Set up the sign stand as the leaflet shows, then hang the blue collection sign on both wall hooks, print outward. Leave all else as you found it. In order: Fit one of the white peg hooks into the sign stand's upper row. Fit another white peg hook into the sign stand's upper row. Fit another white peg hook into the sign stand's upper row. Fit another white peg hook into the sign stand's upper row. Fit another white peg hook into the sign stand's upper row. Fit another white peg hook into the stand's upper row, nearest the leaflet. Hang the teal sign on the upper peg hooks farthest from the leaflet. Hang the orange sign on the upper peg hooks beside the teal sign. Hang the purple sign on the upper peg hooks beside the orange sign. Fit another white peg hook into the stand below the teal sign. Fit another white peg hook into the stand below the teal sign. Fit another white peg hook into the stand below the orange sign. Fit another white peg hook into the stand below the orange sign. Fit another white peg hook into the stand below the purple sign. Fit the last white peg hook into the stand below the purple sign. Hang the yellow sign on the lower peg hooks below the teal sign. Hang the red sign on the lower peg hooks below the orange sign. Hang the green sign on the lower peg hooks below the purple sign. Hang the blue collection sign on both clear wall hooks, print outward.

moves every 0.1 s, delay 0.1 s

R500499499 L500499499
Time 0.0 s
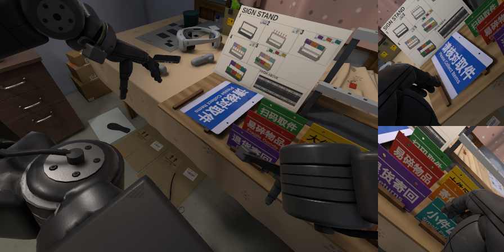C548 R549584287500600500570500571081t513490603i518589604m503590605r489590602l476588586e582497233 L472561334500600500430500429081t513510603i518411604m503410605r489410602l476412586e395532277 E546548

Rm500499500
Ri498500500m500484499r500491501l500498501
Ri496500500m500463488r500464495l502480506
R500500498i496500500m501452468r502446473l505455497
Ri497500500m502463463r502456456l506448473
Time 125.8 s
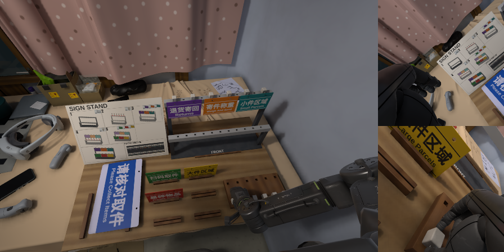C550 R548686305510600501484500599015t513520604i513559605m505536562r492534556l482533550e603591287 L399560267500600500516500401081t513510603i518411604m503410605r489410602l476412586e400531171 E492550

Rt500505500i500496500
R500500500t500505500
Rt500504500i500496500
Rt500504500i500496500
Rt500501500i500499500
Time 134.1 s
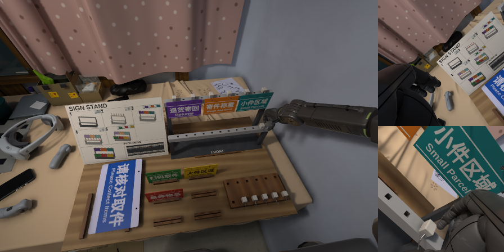C550 R587646372510599502484500599018t513518604i513561605m505536562r492534555l482533549e611561293 L399559266500600500516500401081t513510603i518411604m503410605r489410602l476412586e400531170 E492550

R482515441e518503473
R475519444e512507479
R472521444e508508484
R472522445
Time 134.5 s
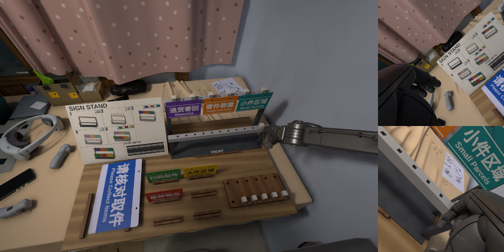C550 R581651352510599502484500599018t513518604i513561605m505536562r492534555l482533549e618562283 L399559267500600500516500401081t513510603i518411604m503410605r489410602l476412586e400531171 E492550

R472522445
R473522445
R472521445
R472521445
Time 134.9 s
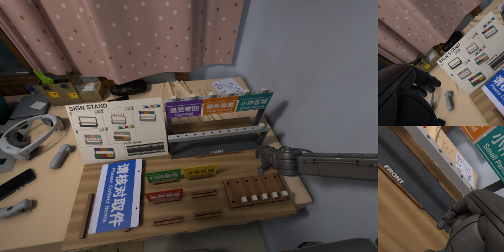C550 R571659333510599502484500599018t513518604i513561605m505536562r492534555l482533550e620566278 L399560267500600500516500401081t513510603i518411604m503410605r489410602l476412586e400531171 E492550

R473521446
R475522451
R479523458e490521506
R484526468
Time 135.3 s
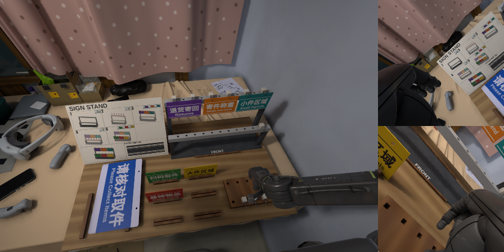C550 R563667314510599502484500599018t513518604i513561605m505536562r492534555l482533550e619573278 L399560267500600500516500401081t513510603i518411604m503410605r489410602l476412586e400531171 E492550

R489529477
R494528487
R497524494
R499515498
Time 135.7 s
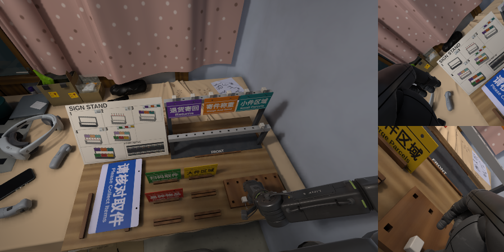C550 R559676307510600502484500599018t513518604i513561605m505536562r492534555l482533550e615581280 L399559267500600500516500401081t513510603i518411604m503410605r489410602l476412586e400531171 E492550

hold
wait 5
R501500500
hold
hold
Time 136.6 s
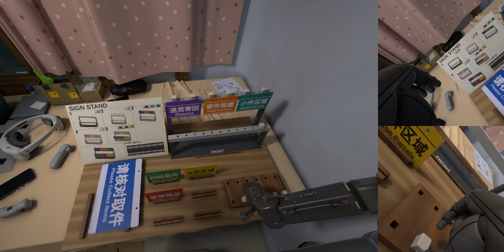C550 R559679307510600501484500599018t513518604i513561605m505536562r492534555l482533550e613583280 L399559267500600500516500401081t513510603i518411604m503410605r489410602l476412586e400531171 E492550

hold
R500506500t500502500i500497500
R500513500t501507499i501493499m500500499r500500499
R500518500t500502500i500498500m500500501r500501500
R501518499r500500501
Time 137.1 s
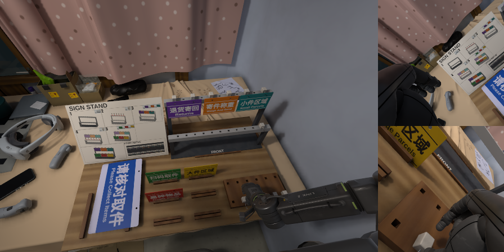C550 R559682307510600502484500599013t513521604i513557605m506536561r492534555l482533550e612584281 L399559267500600500516500401081t513510603i518411604m503410605r489410602l476412586e400531171 E492550

R501512499r500500501
R500506499t500498500
Rt500499500
Rt500503500i500497500
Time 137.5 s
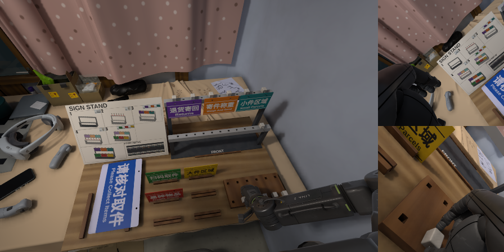C550 R559686307510600501484500599015t513520604i513559605m506536563r492534556l482533550e610587281 L399559267500600500516500401081t513510603i518411604m503410605r489410602l476412586e400531171 E492550

Rt500505500i500495500
Ri500495500
Rt500504500i500495500
Rt500504500i500494500
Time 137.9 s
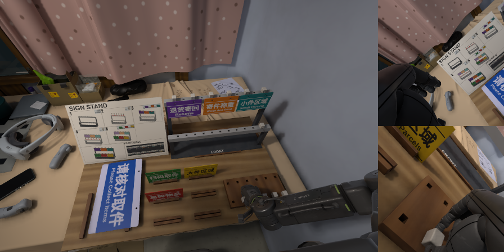C550 R559686307510600501484500599010t513523604i513555606m506536563r492534556l482533550e610587281 L399559267500600500516500401081t513510603i518411604m503410605r489410602l476412586e400531171 E492550

Rt500501499i500497499
Rt500506498i501493497m500500498r500500498
Rt501511497i502489496m500500497l501500498
Rt501512497r500500497
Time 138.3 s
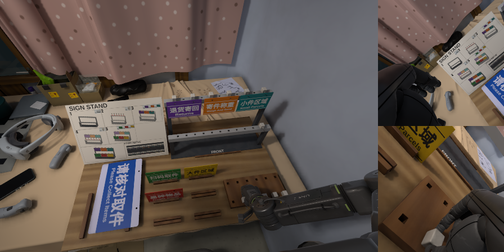C550 R559686307510600501484500599008t513524604i513552605m506536562r492534555l482533550e610587281 L399559267500600500516500401081t513510603i518411604m503410605r489410602l476412586e400531171 E492550

Rt501512497m500500497
Rm500500497r500500498l500500498
Rr500500498
Ri502489497m500500497r500500498l500500498
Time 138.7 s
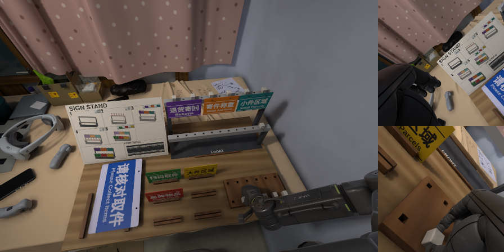C550 R559686307510600501484500599007t513525604i513553605m506536559r492534553l482533547e610587281 L399559267500600500516500401081t513510603i518411604m503410605r489410602l476412586e400531171 E492550

hold
R500499499m500500497r500500498l500501498
R500493499
R501486500
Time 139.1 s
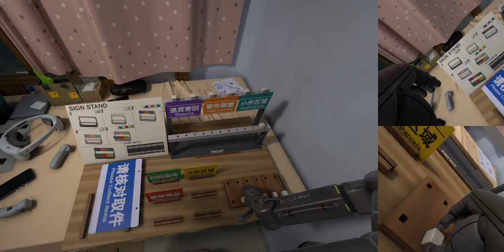C550 R559686307510600501484500599007t513525604i514552605m506536555r492534550l482534545e610587281 L399559267500600500516500401081t513510603i518411604m503410605r489410602l476412586e400531171 E492550

R501479500m500501498r500501498l500501498e507486500
R500473501
R502467509
R504462521
